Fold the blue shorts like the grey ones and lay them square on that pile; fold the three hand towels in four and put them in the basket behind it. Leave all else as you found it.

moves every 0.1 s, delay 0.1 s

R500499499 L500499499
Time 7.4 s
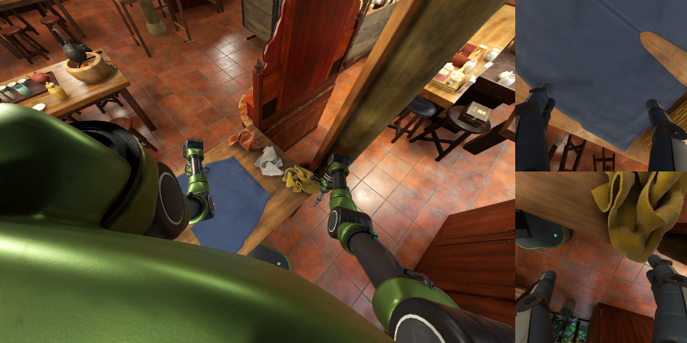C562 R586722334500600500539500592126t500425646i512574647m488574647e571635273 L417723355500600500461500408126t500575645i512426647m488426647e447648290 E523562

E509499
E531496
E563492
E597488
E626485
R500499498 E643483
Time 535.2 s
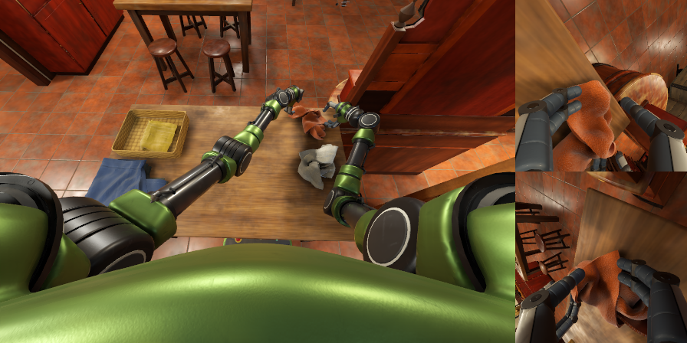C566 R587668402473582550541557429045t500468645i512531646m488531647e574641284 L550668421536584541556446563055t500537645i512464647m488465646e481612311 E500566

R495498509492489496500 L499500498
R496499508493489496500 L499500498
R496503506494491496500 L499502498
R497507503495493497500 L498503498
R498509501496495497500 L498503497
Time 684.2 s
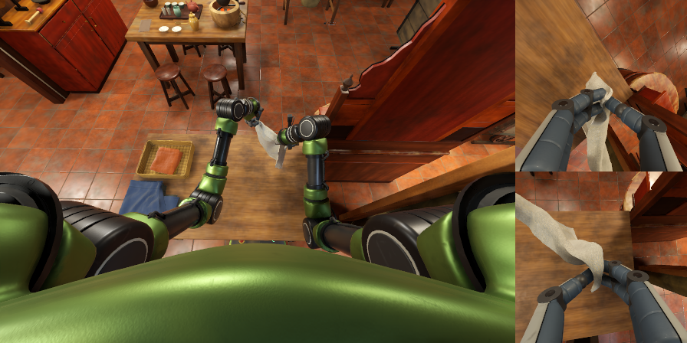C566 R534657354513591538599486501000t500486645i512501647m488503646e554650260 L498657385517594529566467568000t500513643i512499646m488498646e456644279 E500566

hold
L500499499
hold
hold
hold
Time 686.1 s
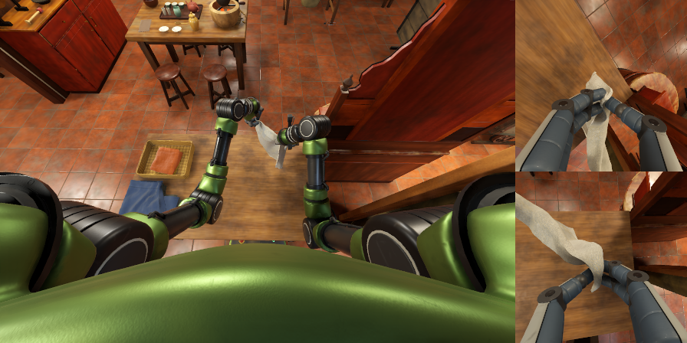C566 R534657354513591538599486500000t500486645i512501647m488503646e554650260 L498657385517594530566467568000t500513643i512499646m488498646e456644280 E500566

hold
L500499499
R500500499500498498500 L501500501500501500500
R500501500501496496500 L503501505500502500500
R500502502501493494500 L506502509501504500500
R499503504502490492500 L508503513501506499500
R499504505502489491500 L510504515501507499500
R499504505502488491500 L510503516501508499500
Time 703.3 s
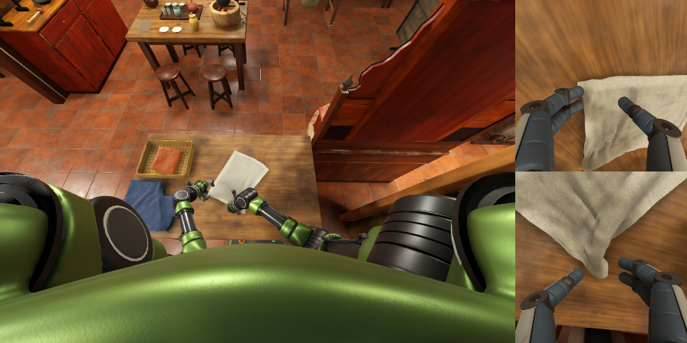C566 R477735301507599514593489535049t500467645i512532646m488533646e554651248 L432736326513597522546475585049t500533645i512468646m488468647e454650230 E500566

R511494531494482500500 L516493533492498505500
R512495533494482501500 L517494534493498505500
R513498533495482501500 L518496535493498504500
R513500534496481500500 L519498536493498504500
R513502534497481500500 L519500536493498504500
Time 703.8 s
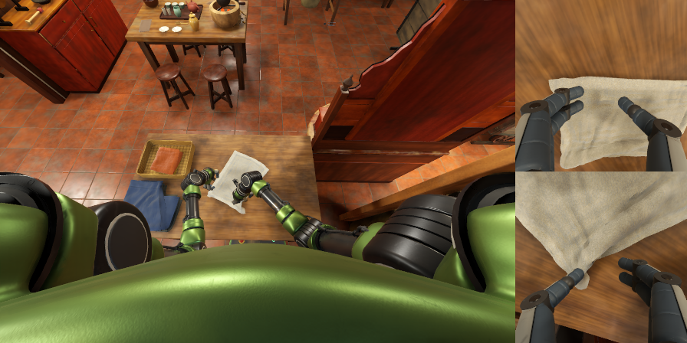C566 R482732314503600507581494558049t500467645i512532646m488533646e547650256 L438733339506599511545488588049t500533645i512468646m488468647e448651239 E500566

R512503535497481500500 L519501537493497504500
R512504534497481500500 L518502536494497503500
R510503529498484500500 L516502531495498503500
R508502522498488500500 L513501524496499502500
R505501513499493500500 L509500514
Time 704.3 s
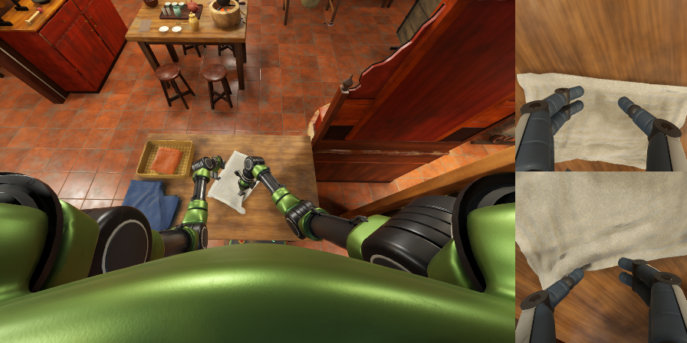C566 R487734328501600503561497579049t500467645i512532646m488533646e539645273 L446734354500600500542500591049t500533645i512468646m488468647e445650258 E500566

hold
hold
L500499498500499500500
hold
hold
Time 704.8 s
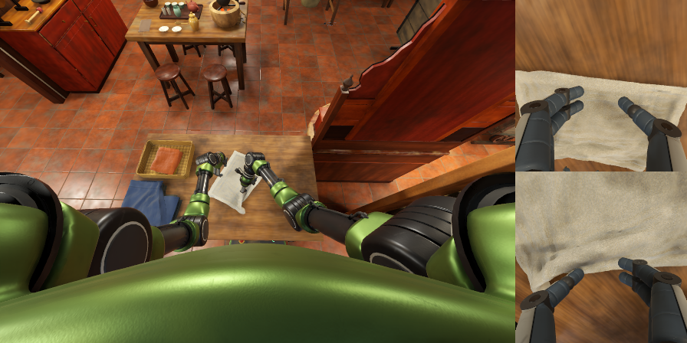C566 R488734331501600502558498582049t500467645i512532646m488533646e538644276 L447734357499600499542501591049t500533645i512468646m488468647e445650260 E500566

hold
hold
R503504500500499500500 L500504499
R505509500 L500510499
R507514501 L499514499
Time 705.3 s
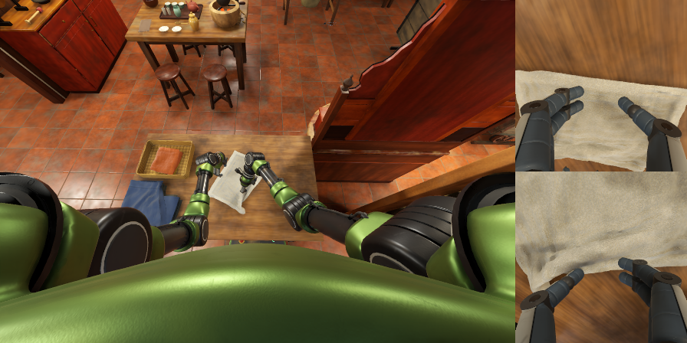C566 R488735331501600502557498582049t500467645i512532646m488533646e538644276 L447735357499600498541502591049t500533645i512468646m488468647e445650261 E500566

R508516501500499500500 L499515500
R508516502 L499515500500501501500
R508515501500499500500 L499515499
R506510501500499501500 L500511498
hold
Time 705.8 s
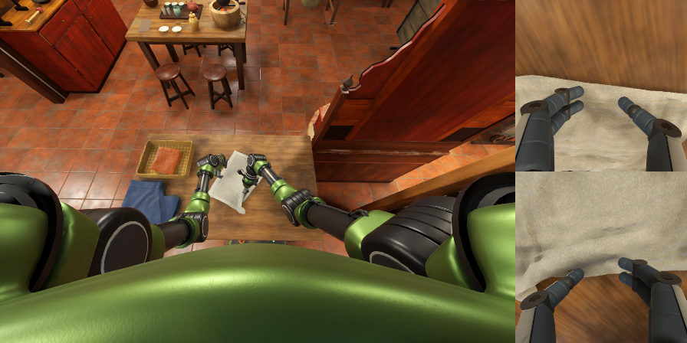C566 R491741332501600502556498583049t500467645i512532646m488533646e537642280 L446741357499600498542502591049t500533645i512468646m488468647e445649263 E500566

hold
R500499498500500500500
hold
hold
hold
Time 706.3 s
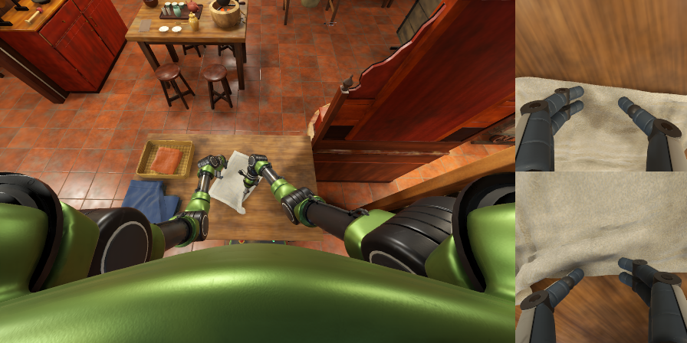C566 R491742332501600501556498583049t500467645i512532646m488533646e537642281 L446743357499600498542502591049t500533645i512468646m488468647e445649264 E500566

R501501499 L500500500
R501502499 L500502500
R501504499 L500503500
R501505499 L501504499500500499500
R501505499 L501504499
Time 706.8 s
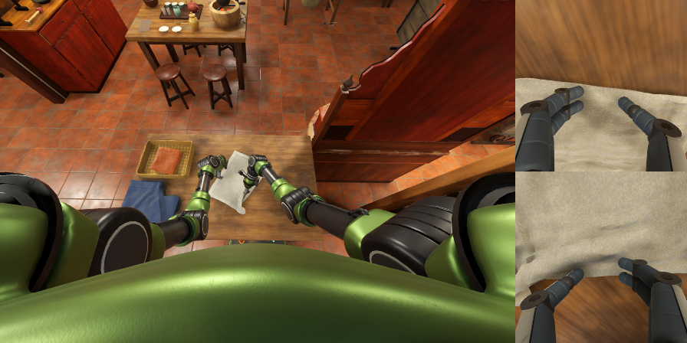C566 R491743332501600501556498583049t500467645i512532646m488533646e536642281 L446744357499600498542502591049t500533645i512468646m488468647e445649265 E500566

R500505500 L501505499
R500505500 L501505499500499500500
R501499499 L501499499500500500500
hold
R501499499
